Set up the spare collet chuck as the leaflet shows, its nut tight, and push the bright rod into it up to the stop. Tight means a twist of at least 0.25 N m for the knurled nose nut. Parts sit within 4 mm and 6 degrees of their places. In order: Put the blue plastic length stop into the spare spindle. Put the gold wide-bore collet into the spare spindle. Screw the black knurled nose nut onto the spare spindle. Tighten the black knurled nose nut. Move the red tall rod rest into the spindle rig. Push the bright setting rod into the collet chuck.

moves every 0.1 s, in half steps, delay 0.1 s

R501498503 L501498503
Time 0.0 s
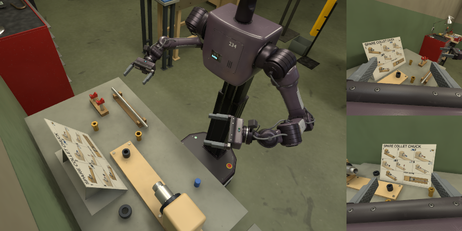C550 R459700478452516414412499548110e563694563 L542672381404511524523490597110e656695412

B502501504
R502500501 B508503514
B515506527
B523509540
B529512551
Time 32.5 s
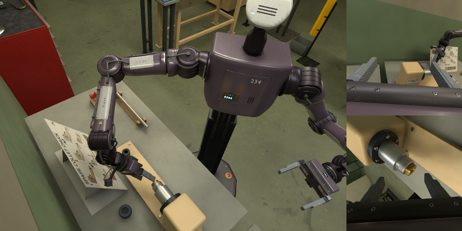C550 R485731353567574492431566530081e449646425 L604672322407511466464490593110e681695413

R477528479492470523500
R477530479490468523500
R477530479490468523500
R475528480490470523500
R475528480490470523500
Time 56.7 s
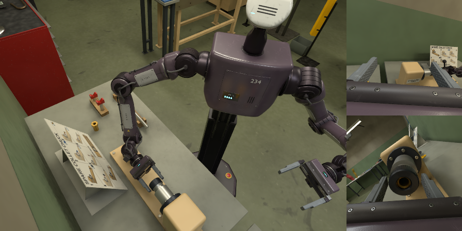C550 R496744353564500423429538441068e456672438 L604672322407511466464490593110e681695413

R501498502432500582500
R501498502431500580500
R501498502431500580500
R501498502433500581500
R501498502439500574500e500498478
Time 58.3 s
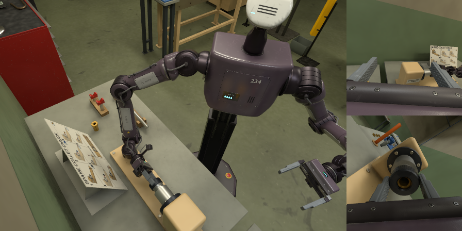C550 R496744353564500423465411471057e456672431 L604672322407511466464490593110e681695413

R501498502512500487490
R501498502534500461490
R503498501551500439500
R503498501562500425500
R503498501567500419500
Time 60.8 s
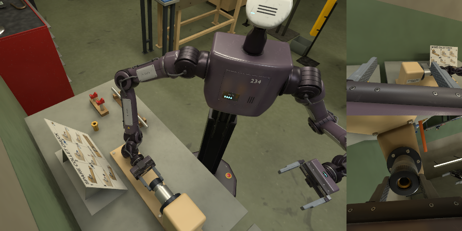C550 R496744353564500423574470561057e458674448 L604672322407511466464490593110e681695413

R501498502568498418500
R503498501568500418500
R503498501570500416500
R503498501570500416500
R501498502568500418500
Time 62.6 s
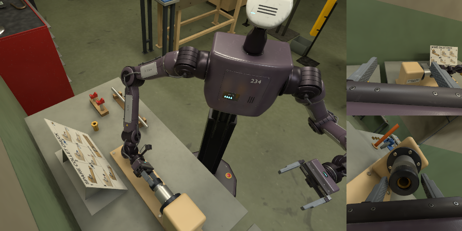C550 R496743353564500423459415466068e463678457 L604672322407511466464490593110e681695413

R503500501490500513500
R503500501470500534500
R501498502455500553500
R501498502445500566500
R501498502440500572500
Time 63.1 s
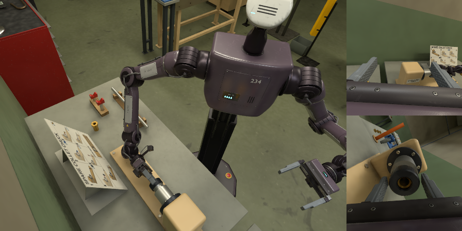C550 R496744353564500423481403484068e463677456 L604672322407511466464490593110e681695413

R501500502439500574500
R501498502439500572500
R501498502440500572500
R501500502439500572500
R501498502439500572500
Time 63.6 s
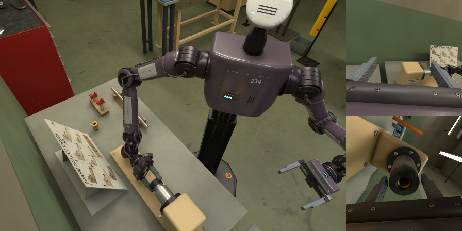C550 R496744353564500423546420539068e460675453 L604672322407511466464490593110e681695413

R502498504439500572500
R501498502439500574500
R501500502442500569500
R503498501449500561500
R503500501463500543500
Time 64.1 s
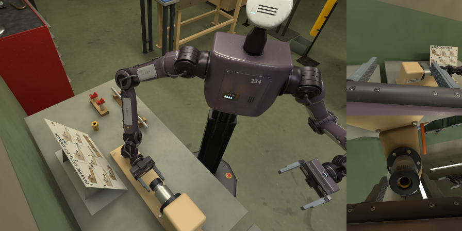C550 R496744353564500423576497564068e459674449 L604672322407511466464490593110e681695413

R501498502484500519500
hold
hold
hold
hold
R501500502500500500460
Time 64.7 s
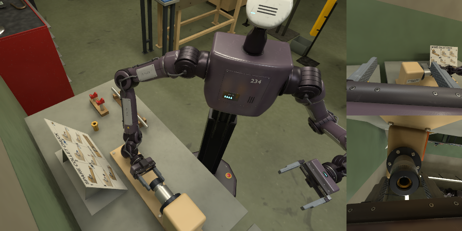C550 R496744353564501423575522563068e458673448 L604672322407511466464490593110e681695413

R501500502498500501460
R501498502498500501460
hold
hold
R501498502500500500490
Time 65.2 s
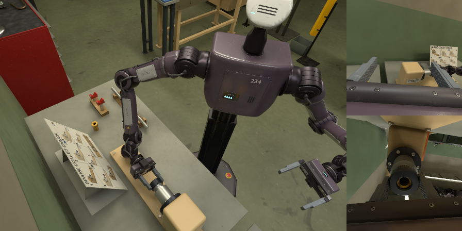C550 R496744353564500423575523563058e458674448 L604672322407511466464490593110e681695413

R501498502505500496490
R501498502522500474490
R501498502541500451500
R501498502554500435500
R501498502561500426500
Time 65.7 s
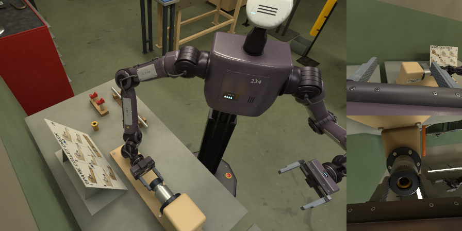C550 R496744353564500423575481563057e459674450 L604672322407511466464490593110e681695413

R503498501565500422500
R503498501565500422500
R501498502565500422500
R501498502567500421500e504504509
R501498502568500423500
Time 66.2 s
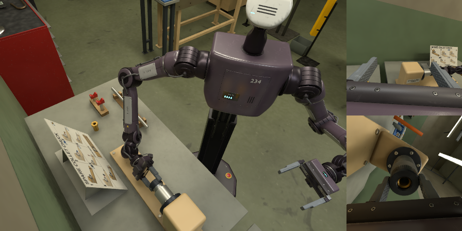C550 R496744353564499423530408526057e461676454 L604672322407511466464490593110e681695413

R503498501566500424500
R501498502560500430500
R501498502551500440500
R503498501533500463500
hold
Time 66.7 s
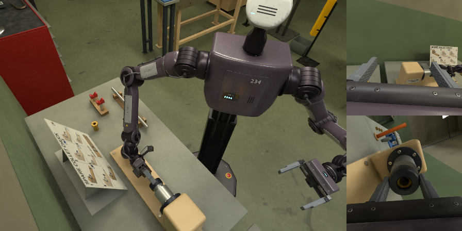C550 R496744353564500424477405481058e463678457 L604672322407511466464490593110e681695413

hold
R501498502
R501498502503500497500
R501498502510500487500
R501498502519500477500
R501498502524500473500
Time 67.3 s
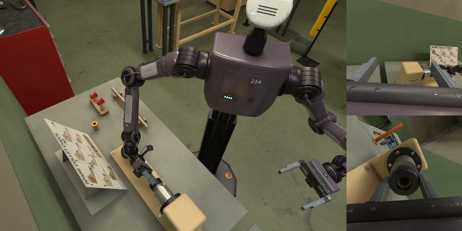C550 R496744353564500424467410472058e464678458 L604672322407511466464490593110e681695413

R501498502522500474500
R501498502514500481500
hold
hold
R503498501518500480500e517514515
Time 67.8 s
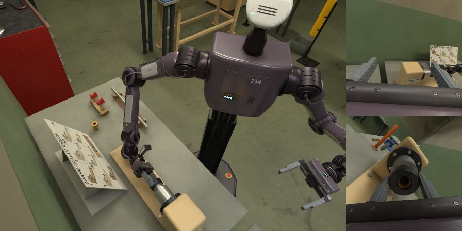C550 R496744353564500424457417464057e464679458 L604672322407511466464490593110e681695413

R503498501534500461500e530526520
R503498503541500451500e533528517
R501498502538500455500e531528511
R501498502525500471500
R501500502511500489500
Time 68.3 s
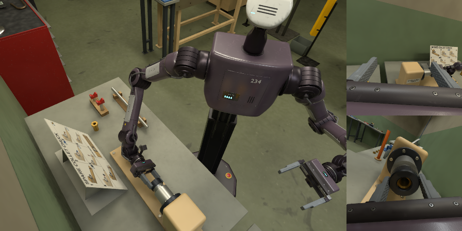C550 R496744353564500423434448445057e471685462 L604672323407511466464490593110e681695413

hold
hold
R501498502503498497514
hold
hold
R501498502502500499500
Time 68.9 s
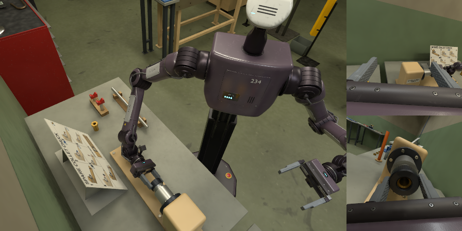C550 R496744353564500423433451445059e471686462 L604672322407511466464490593110e681695413

R499498503501500502500
R497498508493500509500e503502501
R491498515482500520500
R479500528471500540500e499490513
R465498542461500559500
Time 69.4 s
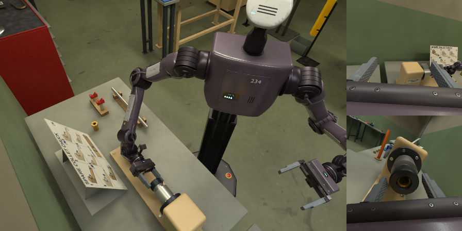C550 R494744355564500423439439449071e471684464 L604672322407511466464490593110e681695413

R452496558456500574500
R441494567457500584500
R434494572463498590500
R430492573468496591500
R436492567471492583500e494428539
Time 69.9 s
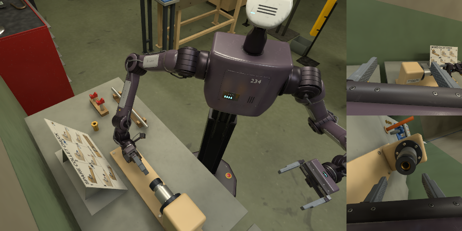C550 R481743370559516421496403477071e466669473 L604672323407511466465490593110e681695413

R441492563475488577500e513454542
R440492561479486575500e536486552
R437490564481482577500e550510553
R435490569483478580500e554518547
R432490573485470586500e547518535
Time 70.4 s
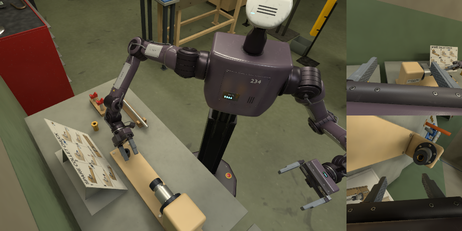C550 R463741387547540421567426503071e471659486 L604672322407511466464489593110e681695413

R427488577487464590500e539514527
R423486581489458591500e530510520
R423488581493454589500e523506514
R423486581497448588500e517502510
R423486581500444586500e511504506
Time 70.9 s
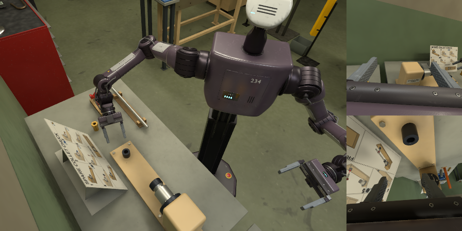C550 R442737408529564429592501538071e481661493 L604672322407511466465490593110e681695413

R423486583505442582500e506502504
R423486583508440579500e503498503
R422486584512434577500e497498499
R422484584517432573500e494500496
R423484581521430569500e491498495
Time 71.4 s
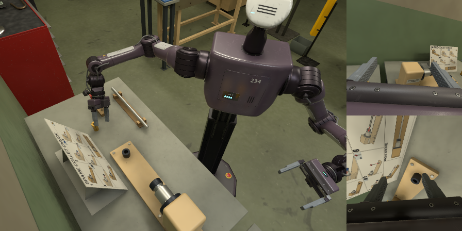C550 R420733431508582444533551579071e482660495 L604672323407511466465490593110e681695413

R423484583527428567500e491496495
R423484583531430561500e489494494
R423484583533434554500e488496492
R428484579532448543500e485500489
R436486571531466533500e486508486
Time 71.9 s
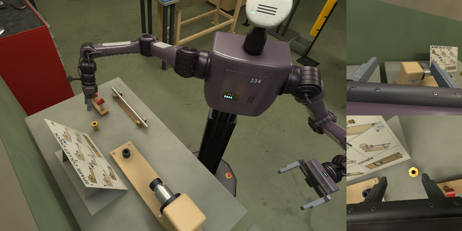C550 R398728454485592464450524583071e479659493 L604672323407511466464490593110e681695413

R453490554522484521500e490516487
R470494534511496511500e493516488
R488498518506502504500e497510493
hold
hold
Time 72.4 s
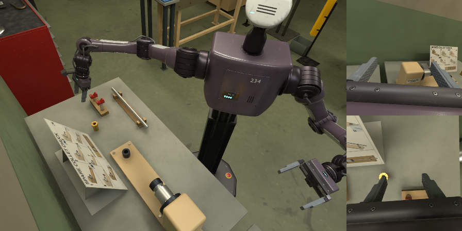C550 R386726466474594477435500576071e477661490 L604672323407511466464490593110e681695413

hold
hold
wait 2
R504500498
hold
hold
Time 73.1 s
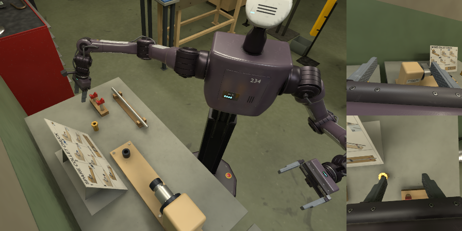C550 R386726466474594478435500576071e477661490 L604672323407511466464490593110e681695413

hold
B497502500
B488509499
B476519498
B467528497
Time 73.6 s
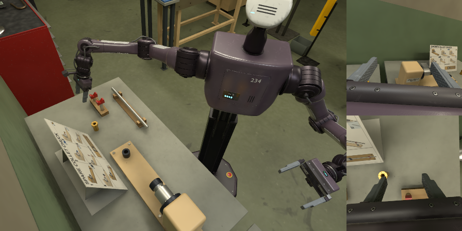C550 R388727468474594478436500576071e479661492 L606672324407512466465489593110e683695415

B462531497
B462530497
B469524498
B482515499
hold
